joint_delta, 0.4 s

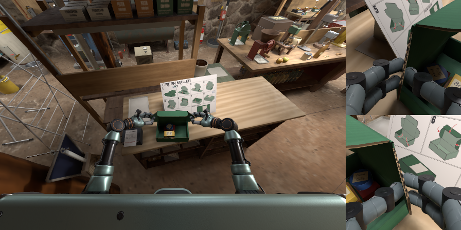R joints 2 8 98 57 -60 32, 564 -126 1013, 58 66 -47, 75 -66 0, 0, tips 0 -7 144, 12 6 146, -12 10 146. L joints 1 9 99 58 -59 32, 562 131 1012, 59 -66 -47, -75 -66 -1, 0, tips 0 8 145, 12 -6 147, -12 -9 146. Torso joints 865. Base. Head 0 53. Camera 127 0 1619, 60 0 -80, 0 -100 0

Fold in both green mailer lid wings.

R396384567383621494500t500509495i500491496m500491497 L398383567378614498500t500490495i500510496m500508497 B500500500
